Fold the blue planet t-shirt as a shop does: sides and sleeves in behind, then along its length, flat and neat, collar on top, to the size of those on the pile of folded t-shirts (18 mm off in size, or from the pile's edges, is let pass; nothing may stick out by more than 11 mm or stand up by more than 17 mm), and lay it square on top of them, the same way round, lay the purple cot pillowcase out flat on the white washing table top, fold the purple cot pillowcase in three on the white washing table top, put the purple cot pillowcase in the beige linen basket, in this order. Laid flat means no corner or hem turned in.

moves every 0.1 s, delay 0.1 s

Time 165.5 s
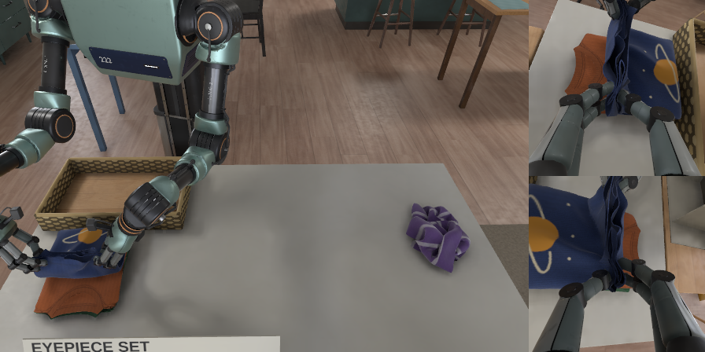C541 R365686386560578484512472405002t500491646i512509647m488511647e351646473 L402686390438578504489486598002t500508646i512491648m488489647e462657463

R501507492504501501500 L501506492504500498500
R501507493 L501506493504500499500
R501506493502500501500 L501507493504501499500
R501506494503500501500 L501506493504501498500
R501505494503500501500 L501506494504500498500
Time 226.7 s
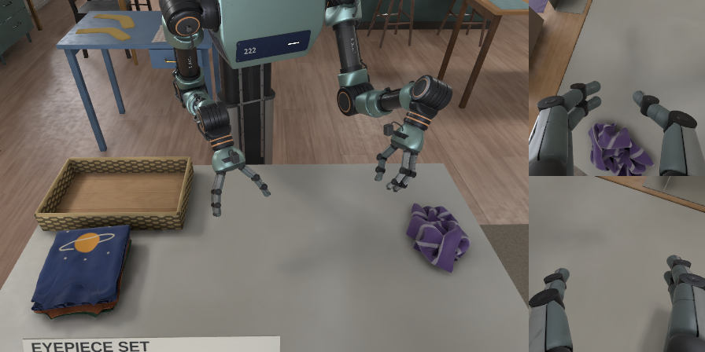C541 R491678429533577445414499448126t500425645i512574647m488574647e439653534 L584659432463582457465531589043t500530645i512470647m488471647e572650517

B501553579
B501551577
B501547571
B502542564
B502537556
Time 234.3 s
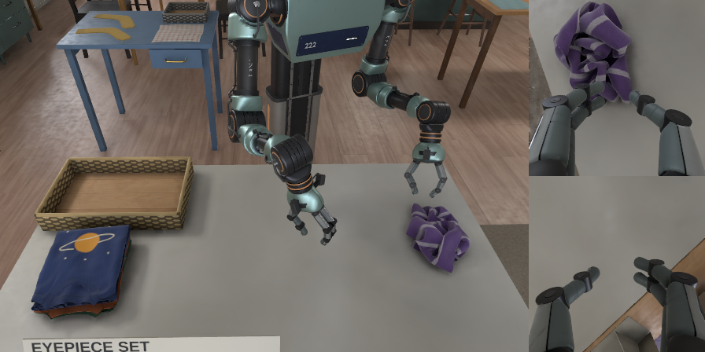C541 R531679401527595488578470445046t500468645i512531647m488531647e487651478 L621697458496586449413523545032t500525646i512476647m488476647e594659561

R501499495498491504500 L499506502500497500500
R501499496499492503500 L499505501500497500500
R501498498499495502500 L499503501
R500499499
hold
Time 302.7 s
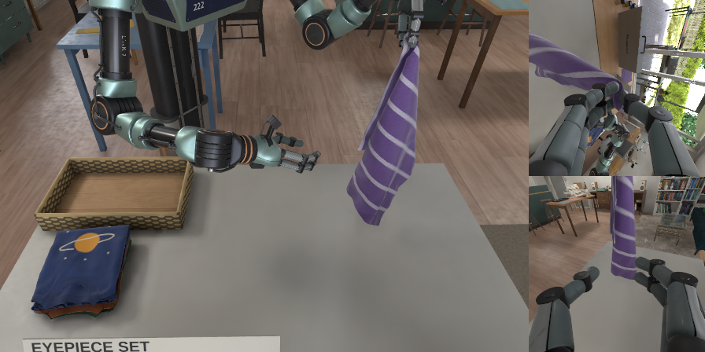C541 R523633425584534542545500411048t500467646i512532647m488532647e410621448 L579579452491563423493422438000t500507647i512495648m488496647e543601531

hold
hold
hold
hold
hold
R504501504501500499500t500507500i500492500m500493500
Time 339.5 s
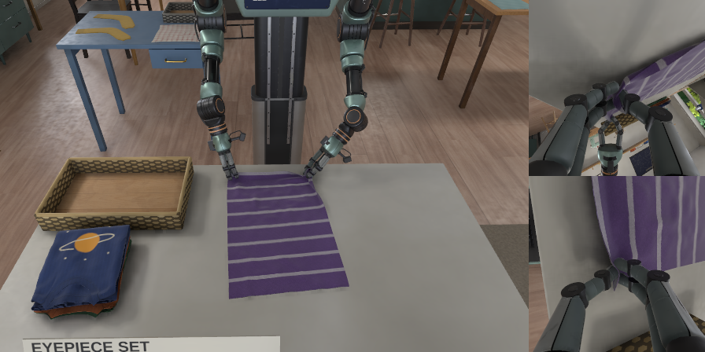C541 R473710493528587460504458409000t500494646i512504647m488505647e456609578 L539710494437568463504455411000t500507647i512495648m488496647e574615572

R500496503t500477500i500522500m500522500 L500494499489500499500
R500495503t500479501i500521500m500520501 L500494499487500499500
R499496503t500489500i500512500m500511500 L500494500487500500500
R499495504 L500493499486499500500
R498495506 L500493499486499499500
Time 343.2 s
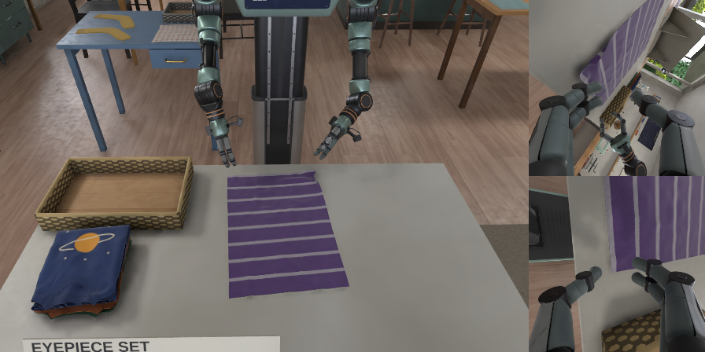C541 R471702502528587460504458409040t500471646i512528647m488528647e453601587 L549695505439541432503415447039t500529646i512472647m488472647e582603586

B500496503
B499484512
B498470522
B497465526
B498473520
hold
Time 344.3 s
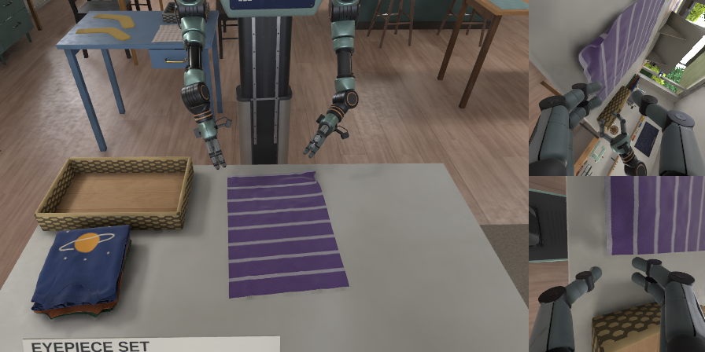C541 R462702499530588462510458410040t500471646i512528647m488528647e439601583 L540695508443540428507415447039t500529646i512472647m488472647e568603591

hold
hold
hold
hold
R504499499502500500500t500498500i500502500m500502500 L503500499500501498500t500502500i500498500m500498500
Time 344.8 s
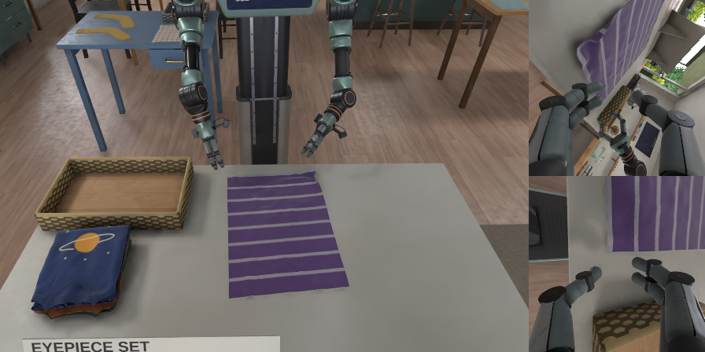C541 R461702500531587462510458410040t500471646i512528647m488528647e438601583 L538694508444541428506415447039t500529646i512472647m488472647e567603591

R504499498504500500500t500496500i500504500m500504500 L501499498499503495500t500504500i500496500m500496500
R505499497505500500500 L500498497499504494500
R506499497505500500500 L501498497499504493500
R508499497506500500500 L502498497499504493500
R509499497507500500500 L503499497499504493500
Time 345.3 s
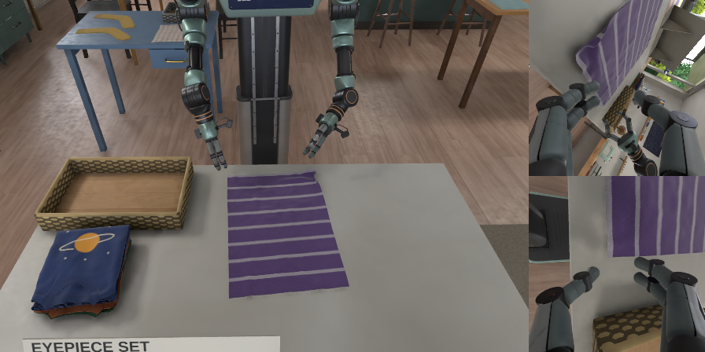C541 R464702499530590467510463408047t500467646i512531647m488531647e441602582 L539694507443544430497414448046t500532646i512469647m488469647e568602592

R510499496508500499500 L503499497499505492500
R510499497508501499500 L502499497499505492500
R509499496508500500500 L501498497499505491500
R510499496508500500500 L501498497499505491500
R509499496507500500500 L502498496498505490500
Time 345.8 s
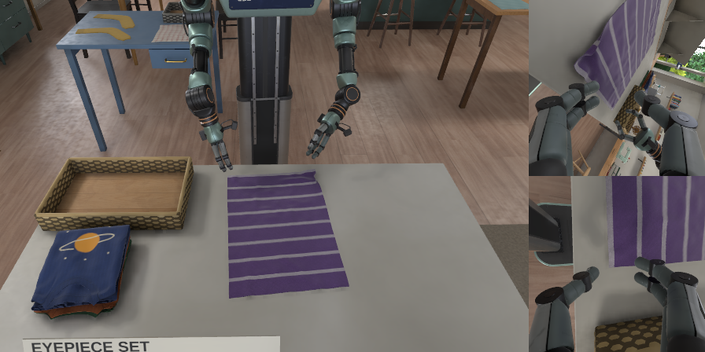C541 R468701498531593479509475403048t500467645i512532647m488532647e446606578 L541694506444550434481415451047t500533646i512469647m488468647e569601593

R509499497507501500500 L502498496498506490500
R508499497507500500500 L502499496498506490500
R507499497507500500500 L502498496499506490500
R506499497505500499500 L502498496499506489500
R504499498504500500500 L502498496498507489500
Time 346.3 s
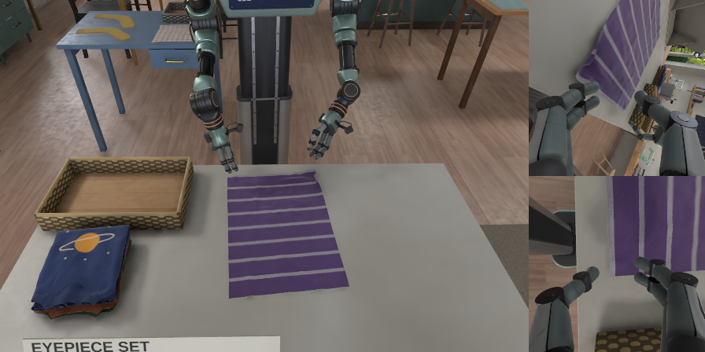C541 R473701497531595491509487401048t500467645i512532647m488532647e452610573 L542693505447558438462419457047t500533646i512469647m488468647e569600594

R502500499502500500500 L501499496498507489500
L501499495498507488500
R500500500 L501499495498507488500
L501499496498507488500
L501499496499507488500
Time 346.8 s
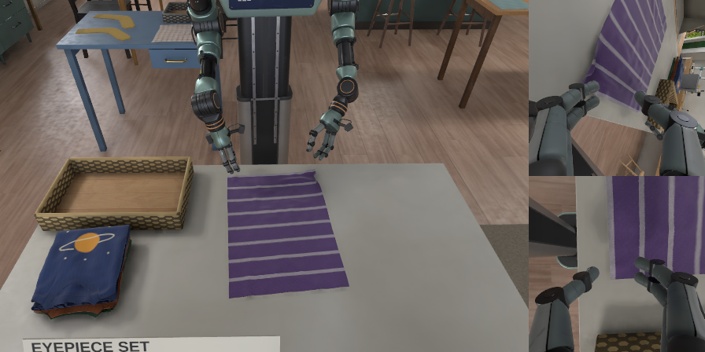C541 R474701496531595494509491401048t500467645i512532647m488532647e453611571 L543693503453566442441427465047t500533646i512469647m488468647e567600594

L501499495499507487500
L500499495498507487500
L500499495498507488500
L500499495498508488500
L500499494498508487500
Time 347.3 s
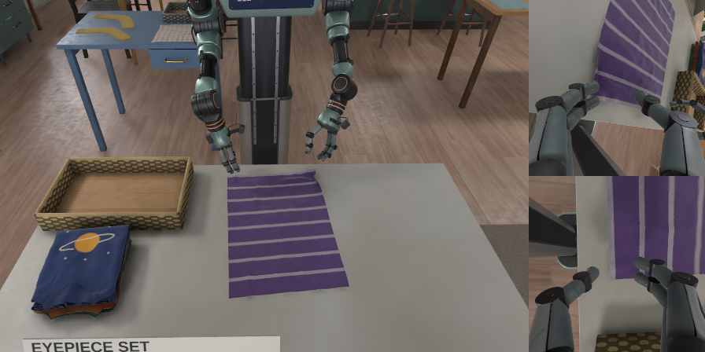C541 R474701496531595494509491401048t500467645i512532647m488532647e453611571 L543693501460573445424440475047t500533646i512469647m488468647e562600594

L500499495498508487500
L500499495498508487500
L499499495498509488500
L499500495497512489500
L500500494496515490500
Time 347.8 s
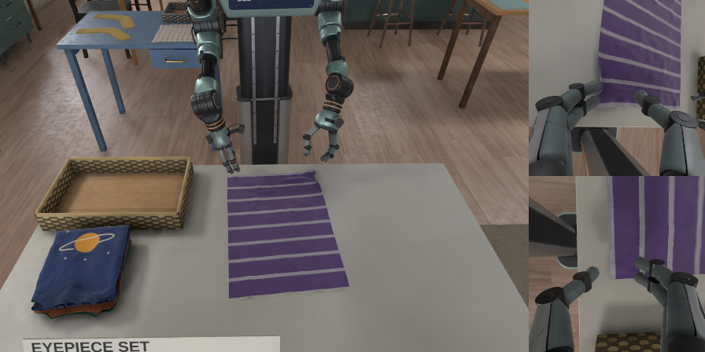C541 R474701497531595494508491401048t500467645i512532647m488532647e453611571 L544693498470580447409460491047t500533646i512469647m488468647e554600593

L500501494495517491500
L500501494495518491500
L500502495495518491500
L500503495496518492500
L499503494496518492500
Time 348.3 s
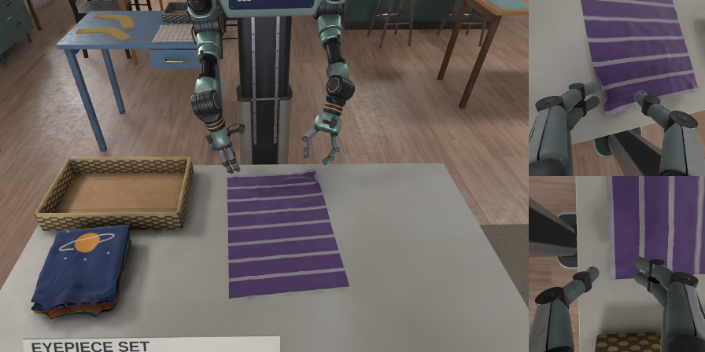C541 R474701496531595494508491401048t500467645i512532647m488532647e453611571 L543693496469580449405476521047t500533646i512469647m488468647e555603591

L499503494495517492500
L499503495495517492500
L499503494496517492500
L499504494496517492500
L499505494496517492500
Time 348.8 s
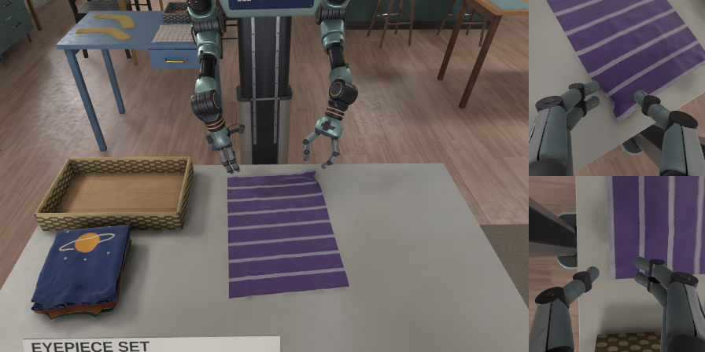C541 R474701496531595494508491401048t500467645i512532647m488532647e453611571 L543695493465581453414492551047t500533646i512469647m488468647e557606588

L498505494495517492500
L498504494496516492500
L498504495496515492500
L498505495496515493500
L498505495496515493500
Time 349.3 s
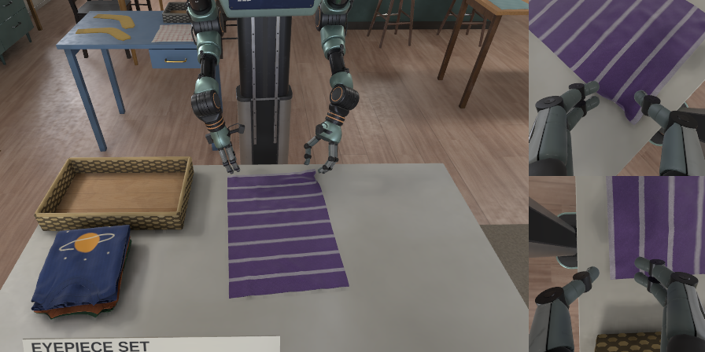C541 R474701496531595494509491401048t500467645i512532647m488532647e453611571 L542698490464583457433508573047t500533646i512469647m488468647e557610584

L498505494496515493500
L498505495496514493500
L498505495497513494500
L498504495497513494500
L497504495497513494500
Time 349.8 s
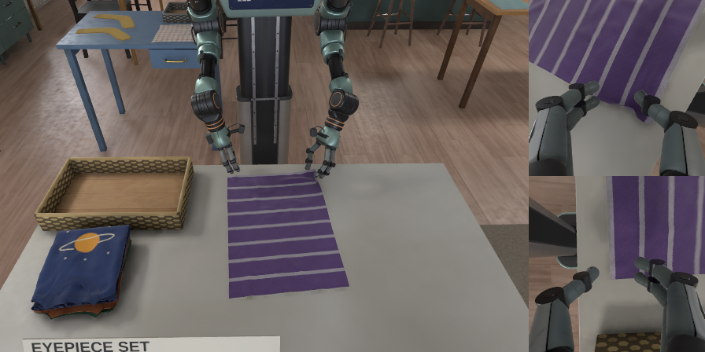C541 R474701496531595494508491401048t500467645i512532647m488532647e453611571 L541701488463584461455521587047t500533646i512469647m488468647e556612580

L498504496497512494500
L498505496497511494500
L498504496497511495500
L498504496497510495500
L498504496498510495500
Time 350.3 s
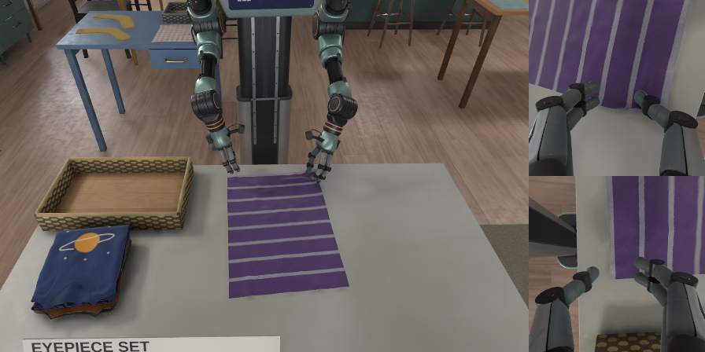C541 R474701496531595494508491401048t500467645i512532647m488532647e453611571 L540703486464586464477529593047t500533646i512469647m488468647e554615576

L498503496498509496500
L498502497498508496500
hold
hold
L500500500
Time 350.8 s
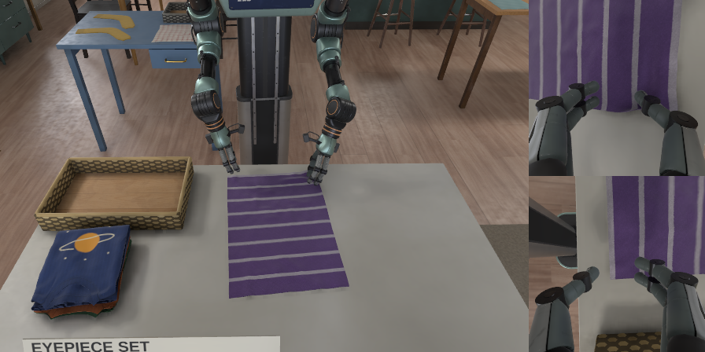C541 R474701496531595494508491401048t500467645i512532647m488532647e453611571 L539705484465587466492534594047t500533646i512469647m488468647e553616574

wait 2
L501502500
L502505500
L502507500
L503507500
L505506500
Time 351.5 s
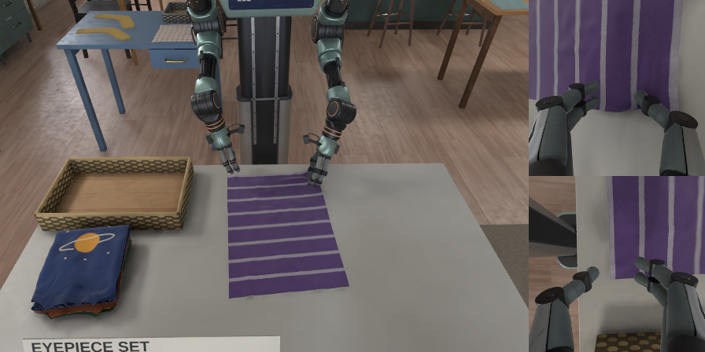C541 R474701496531595494508491401048t500467645i512532647m488532647e453611571 L540707484465587466492534594047t500533646i512469647m488468647e554616573

L506504501
L507502500
L508501500
L508501500
L508500500
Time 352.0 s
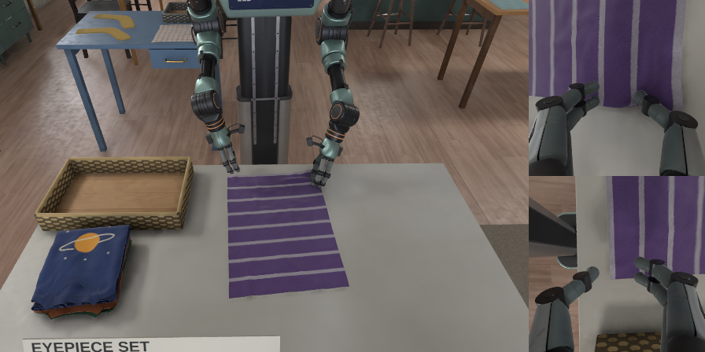C541 R474701496531595494508491401048t500467645i512532647m488532647e453611571 L543709484465587466492534594047t500533646i512469647m488468647e557617572

L507500500
L506501500
L504501500
L503501500
L502501500
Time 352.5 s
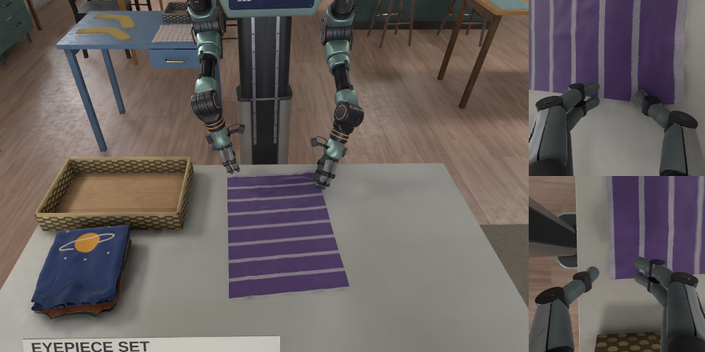C541 R474701496531595494508491401048t500467645i512532647m488532647e453611571 L546709485465587466492534594047t500533646i512469647m488468647e561617572

L501502500
hold
L500502500
hold
Lt500501500
hold
Lt500502500
hold
L501498500
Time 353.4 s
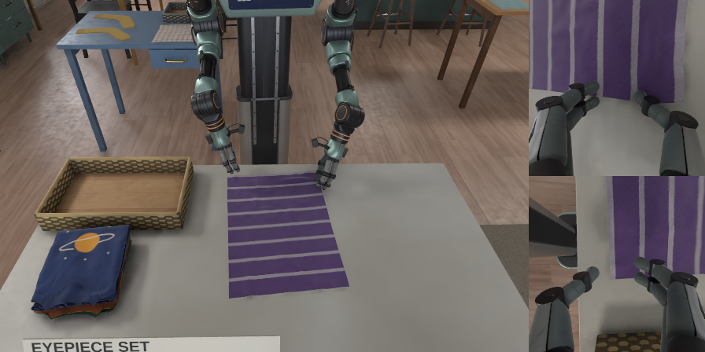C541 R474701497531595494508491401048t500467645i512532647m488532647e453611571 L547710485465587466492533594046t500532645i512469647m488468647e561618572

L502495500
L502492500
L501491500
L500490501t500499500
L499490501
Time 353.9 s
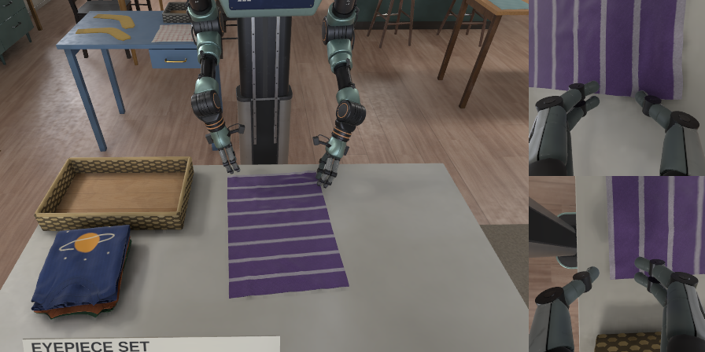C541 R474701496531595494509491401048t500467645i512532647m488532647e453611571 L547707485465587466492534594048t500533645i512469647m488468647e562617573

L499491502502500499500
L498492504505500499500
L496493509509499498500
L493493515512499497500
L491494519512499497500
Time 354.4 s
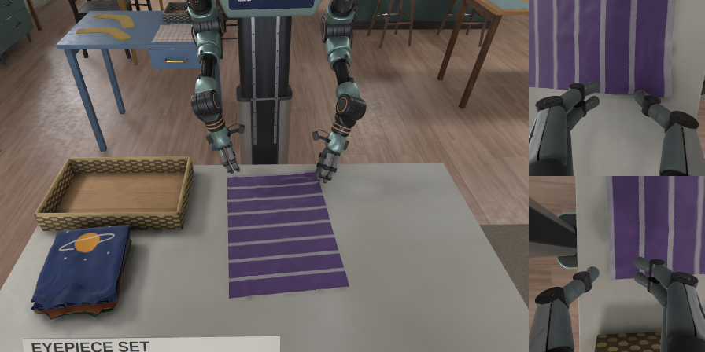C541 R474701496531595494508491401048t500467645i512532647m488532647e453611571 L547703487467590471492528596047t500533645i512469647m488468647e560616575

L489495521511499498500
L489497521510499498500
L491497518508499498500
L495498511505500499500
L498499504
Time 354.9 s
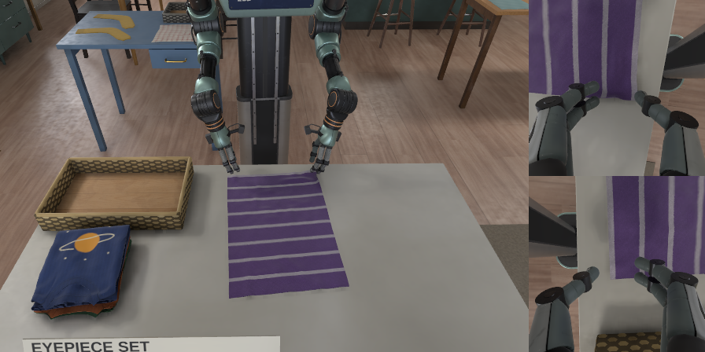C541 R474701496531595494508491401048t500467645i512532647m488532647e453611571 L542701497471595487491510599047t500533645i512469647m488468647e551614577

hold
hold
hold
hold
hold
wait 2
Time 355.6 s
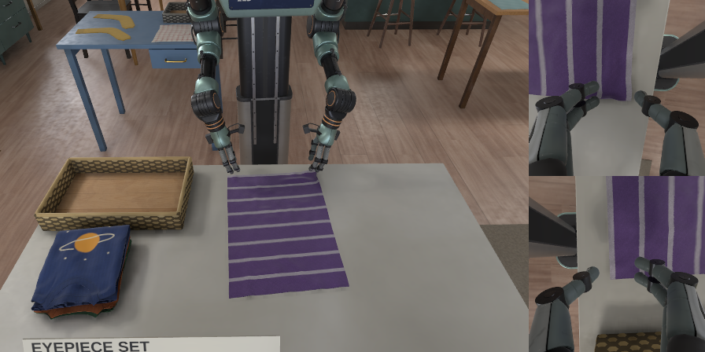C541 R474701496531595494508491401048t500467645i512532647m488532647e453611571 L541701498471595489492509599047t500533645i512469647m488468647e550614577

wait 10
R500502500 L500502500
R500504500 L499505501
R500506499 L499507501
R500507499500500499500 L498507501
R500509498 L499508501
R500509498 L498509502
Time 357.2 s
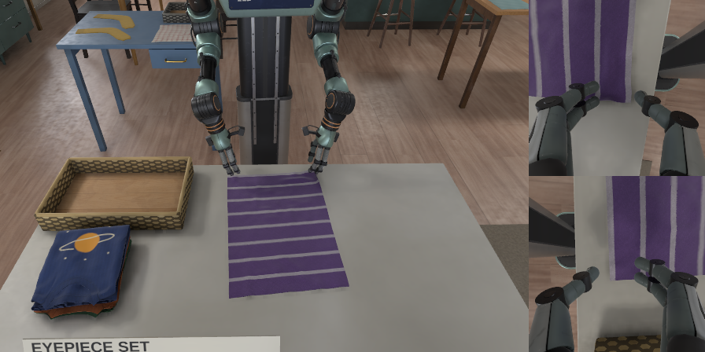C541 R474703496531595494508491401048t500467645i512532647m488532647e453612570 L541704499471595489492509599047t500533645i512469647m488468647e550614576

R499509498 L499510502
R499509500 L499509502
R500509499500500499500 L499509501
R500508499 L498508501
R500506499 L498507501
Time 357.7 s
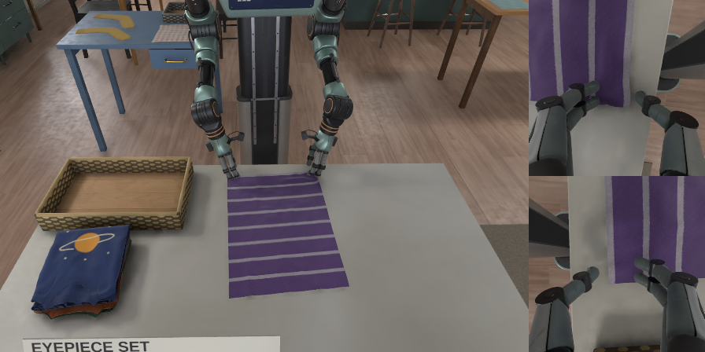C541 R474708496532594494508491401048t500467645i512532647m488532647e451614568 L540709500471595489492509599047t500533645i512469647m488468647e550615575

R500505499 L499505501
R500503499
hold
hold
hold
R500502500 L500503500
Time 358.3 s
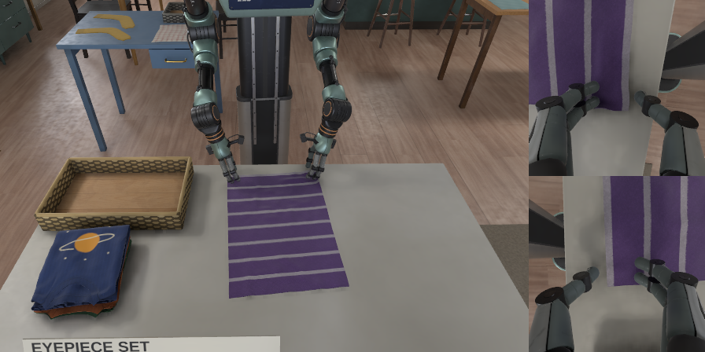C541 R474711495533594494508491401048t500467645i512532647m488532647e450615567 L540711500471595489492509599047t500533645i512469647m488468647e550615574

R500505500 L500505500
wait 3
R500501500 L500502500
hold
R500502500 Lt500501501
hold
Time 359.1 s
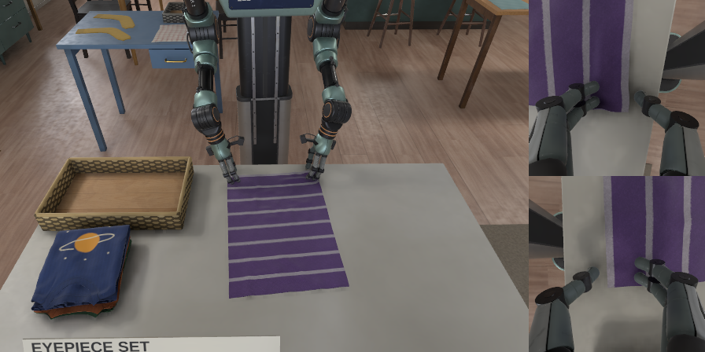C541 R474712495533594494508491401047t500467645i512532647m488532647e450615566 L540712500471595490491508599047t500532645i512469647m488468647e550615574

hold
R500501498t500504500i500494500m500495500 L500503498t500495500i500505500m500505500
R500501497498500500500 L500503497498500499500
R500501496m500495500 L500503496497500499500i500505500m500505500
R501501495498500500500t500505500i500494500m500495500 L501503495i500505500m500505500
R501502494498500500500i500494500m500495500 L501503494496500500500i500505500m500505500
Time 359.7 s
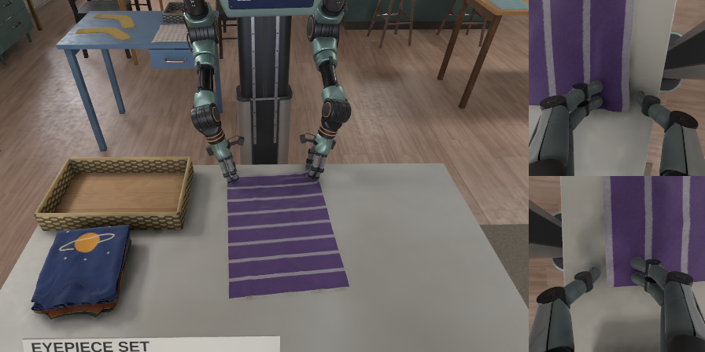C541 R474712495533594493508490401040t500469645i512526647m488527647e450615566 L540712500472595489492509599042t500532645i512473647m488473647e550615574

R501502494497500500500t500504500i500494500m500495500 L501503493t500495500i500505500m500505500
R501502494497500500500t500504500i500494500m500495500 L501503494496500500500i500505500m500505500
R501502494497500499500i500494500m500495500 L500503493496500499500t500495500i500505500m500505500
R501502493496500499500t500504500i500494500m500495500 L500504494496500499500t500495500i500505500m500505500
R501502494496500500500t500504500i500494500m500495500 L500504493495500499500i500505500m500505500
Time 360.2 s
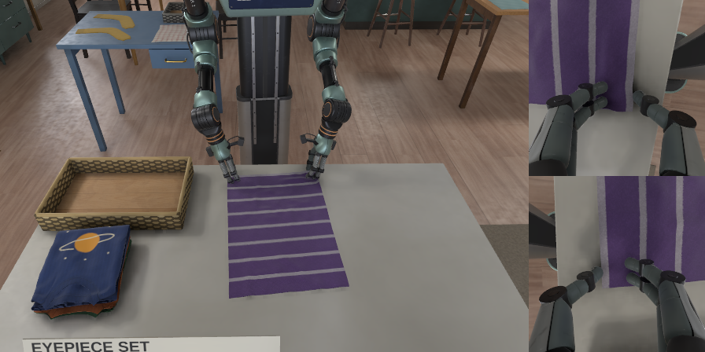C541 R474712493533594490508487401029t500473645i512518647m488520647e450615566 L540712498472595485491513599032t500530645i512480647m488480647e550615574

R501502494495500500500t500504500i500494500m500495500 L501504494495500500500t500495500i500505500m500505500
R501502494495500500500i500494500m500495500 L501504494494500500500i500505500m500505500
R500502494495500500500t500504501i500494500m500495500 L501504493493500499500i500505500m500505500
R501503494494500500500i500494500m500495500 L500504493494500499500t500496501i500505500m500505500
R501503495t500504501i500494500m500495500 L500505493i500505500m500505500
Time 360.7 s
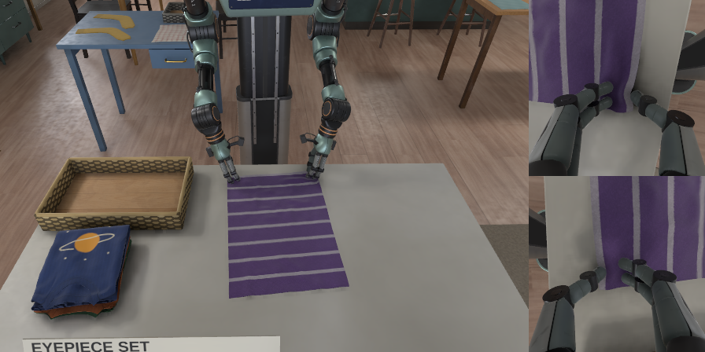C541 R474712491533593484508480402017t500478645i512509647m488513647e450615567 L540711496472594479491519598022t500526645i512487647m488487647e550615575

R501503494t500504501i500494500m500495500 L500505494t500496501i500505500m500506500
Rt500504501i500494500m500495500 L501505494t500496501i500506500m500506500
R501503495t500504501i500495500m500495500 L501505493i500506500m500506500
Rt500504500i500496499m500494500 Lt500496501i500506500m500506500
Rt500505500m500494499 Lt500496501i500506500m500506500
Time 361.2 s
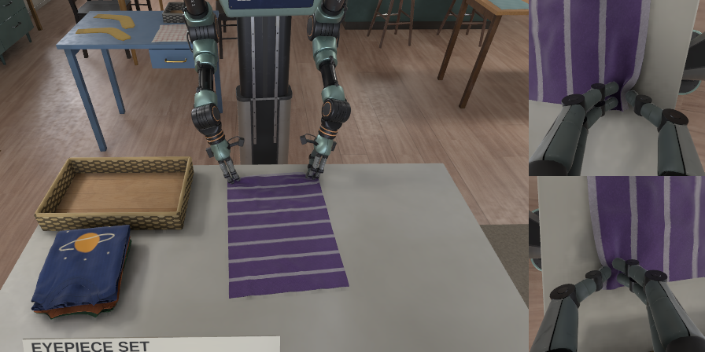C541 R474712490533592482508478403003t500484645i512502647m488506647e450614567 L540712495472593478491521597008t500520645i512495647m488495647e550615574

Rt500505500m500494499
Lt500496500
Rt500504500 Lt500496500
Rt500505500 Lt500496500i500501499
R500502499t500505500m500499500 Lt500496500
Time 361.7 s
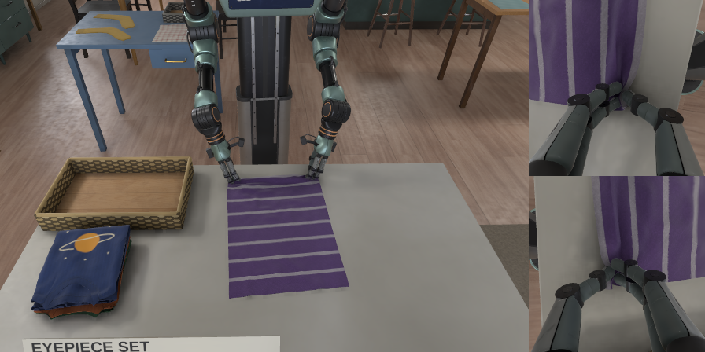C541 R474712490533592481508477403000t500489646i512500647m488503647e450615567 L540712494472593477491522597000t500516645i512499648m488500647e550615574

Lt500495500
Rt500505498i500497499m500495498 Lt500499500i500502499m500501499
Rt500509495i500494497m500491496 Lt500496498i500506498m500504498
Rt500512494i500491496m500488495 Lt500492496i500509496m500508496
Lt500489495i500510495m500509495
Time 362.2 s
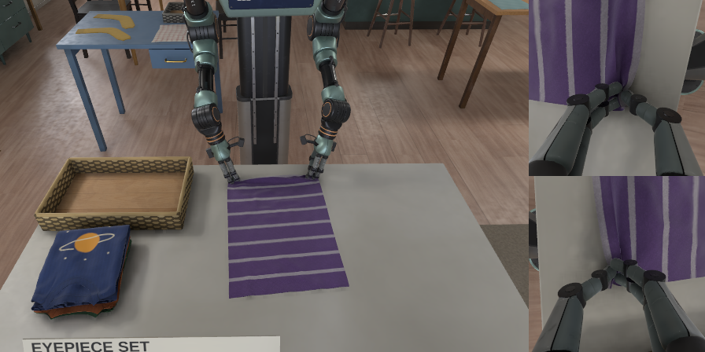C541 R474712490533592481508477403000t500491646i512499646m488503647e450615567 L540712495473593477491522597000t500514645i512500647m488499647e550615575

hold
Lt500490496
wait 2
R500501500 L500502499
R500500499500500499500 L500500499
R500498498 L500499498
R500496497 L500496497499501501500
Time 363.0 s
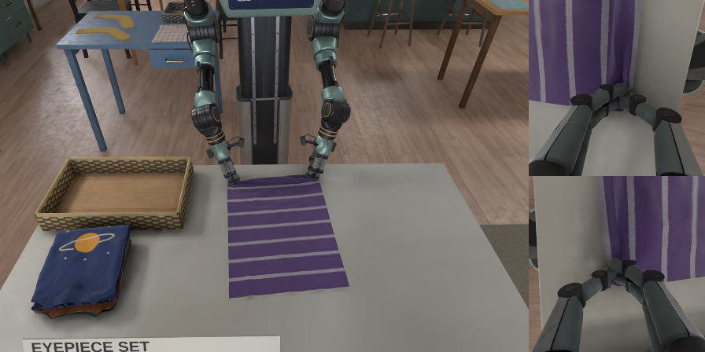C541 R475712489534592481508477403000t500491646i512498646m488502647e450615567 L540712494473593476491522597000t500513644i512505644m488499646e550615574

R501494496t500510496i500495498m500491496 L501493495t500494498i500501500m500507498
R501492495500499499500t500506497i500498498m500494497 L501492495500500501500t500497499i500498501m500504498
R501490493501499499500t500505498i500498499 L501491493m500505498
R500489492 L501489492501500501500
R501488489502500499500 L501488490501501502500
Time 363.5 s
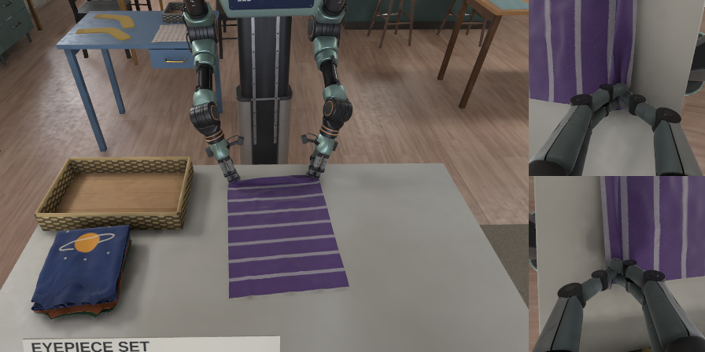C541 R475708487535592481509477403000t500491646i512499646m488502647e449615566 L541709492471593476492522597000t500513645i512504644m488499647e551615574

R501487487502500498500 L501487487502501502500
R501486485502500498500 L502486486502500502500
R501486485502500498500 L502485484502500502500
R501486485502500499500 L502487485502500501500
R501488487502499499500 L501488486502500501500
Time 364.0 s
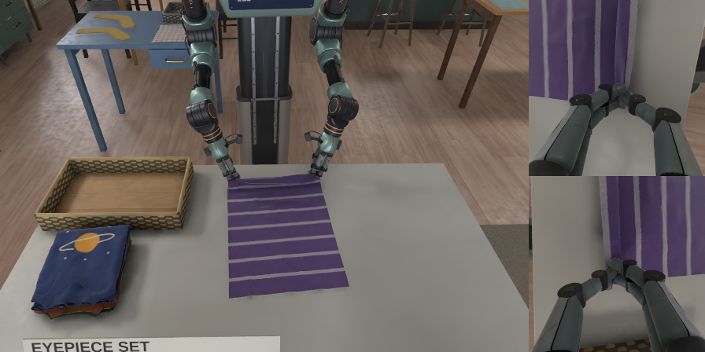C541 R475703482537591484508480402000t500491646i512499646m488502647e448617563 L541703486469592479491520598000t500513645i512504645m488499647e552617571

R501491491 L500491491
R501496496501500500500
L500499500
hold
hold
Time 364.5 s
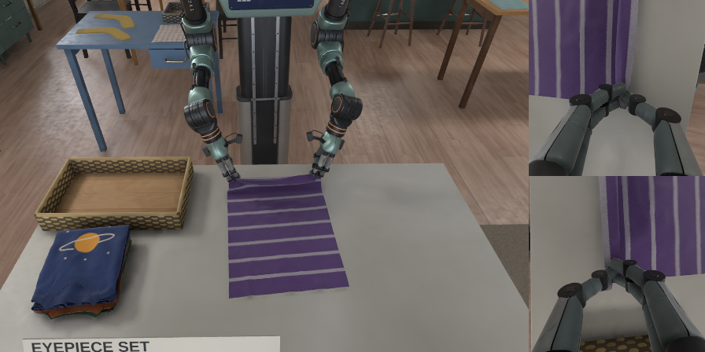C541 R476698477538592487508482402000t500491646i512499646m488502647e449619560 L541699482467593481491517598000t500513645i512504645m488499647e553619568

hold
hold
Rm500495498
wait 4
R500495496501500500500 L501495496502500501500
R500490492503500500500 L501490492503500501500
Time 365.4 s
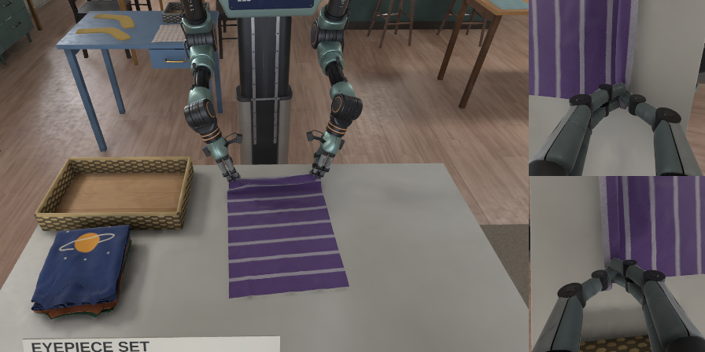C541 R476698477538592487508482402000t500491646i512499646m488502647e449619560 L542699482467593481491517598000t500513645i512504645m488499647e553619568

R501487489504500500500 L501488488504500501500
R501488488505500500500 L501488488505501501500
R501487486506500500500 L501487486506501501500
R501488485506500500500 L502487486506500501500
R501489485506500500500 L501489485506500501500
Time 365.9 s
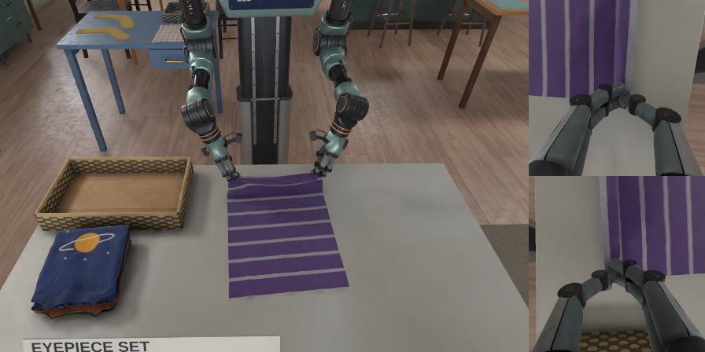C541 R476692471538592494508490401000t500491646i512499646m488502647e449622553 L542692476465593489492509599000t500513645i512504645m488499647e554622561

R501490485507500500500 L502490484506500501500
R502492484507500500500 L502493483507500501500
R502495483507500500500 L502495483507500501500
R502499482508500500500 L501498482508500501500
R501502482508500501500 L501502482508500500500
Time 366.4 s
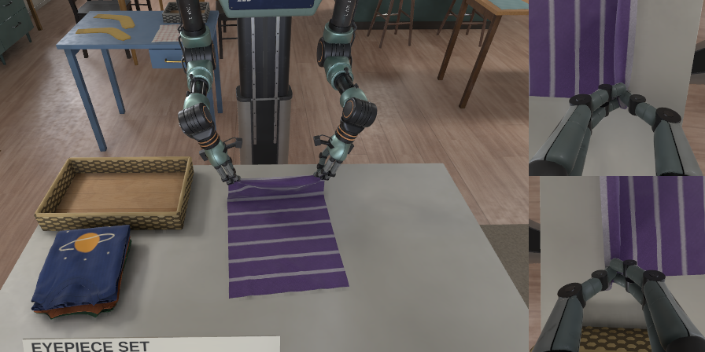C541 R477688463538592505508502400000t500491646i512499646m488502647e449625540 L543689467464593499491497600000t500513645i512504645m488499646e556626548

R501506482508500501500 L501506482508500500500
R501508483507500501500 L502509483507500500500
R502511483507500501500 L502511483507500500500
R502512483507500502500 L502512483508500500500
R502513483507500502500 L501513483508500500500
